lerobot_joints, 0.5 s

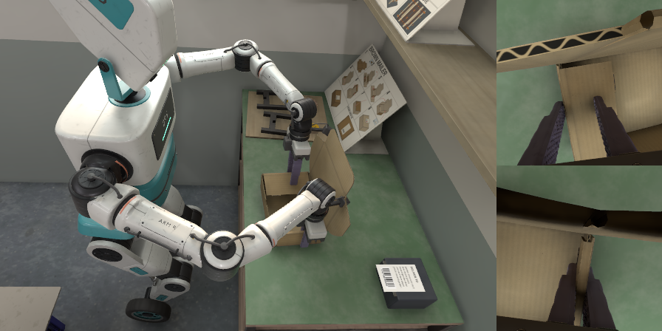R joints 81 23 -86 68 -98 86 -145, 574 -150 15, 3 1 -100, 16 -99 0, 9. L joints 96 22 -99 78 -79 75 -117, 535 63 75, 3 -18 -98, 15 -97 18, 42. Torso joints 305. Base. Camera 372 -629 897, 1 66 -75, 100 6 6
{"right_j1.pos": 81.5, "right_j2.pos": 23.5, "right_j3.pos": -86.2, "right_j4.pos": 67.8, "right_j5.pos": -98.3, "right_j6.pos": 85.9, "right_j7.pos": -144.9, "right_grip.pos": 7, "left_j1.pos": 95.7, "left_j2.pos": 22.4, "left_j3.pos": -99.2, "left_j4.pos": 78.1, "left_j5.pos": -78.5, "left_j6.pos": 75.2, "left_j7.pos": -117.3, "left_grip.pos": 33, "t1.pos": 305.4, "forward.pos": 0.0, "left.pos": 0.0, "turn_left.pos": 0.0}

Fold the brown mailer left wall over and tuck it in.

{"right_j1.pos": 80.5, "right_j2.pos": 21.7, "right_j3.pos": -86.7, "right_j4.pos": 64.2, "right_j5.pos": -97.6, "right_j6.pos": 86.2, "right_j7.pos": -146.6, "right_grip.pos": 4, "left_j1.pos": 93.4, "left_j2.pos": 14.1, "left_j3.pos": -103.2, "left_j4.pos": 70.3, "left_j5.pos": -82.2, "left_j6.pos": 79.6, "left_j7.pos": -116.0, "left_grip.pos": 17, "t1.pos": 304.8, "forward.pos": 0.0, "left.pos": 0.0, "turn_left.pos": 0.0}
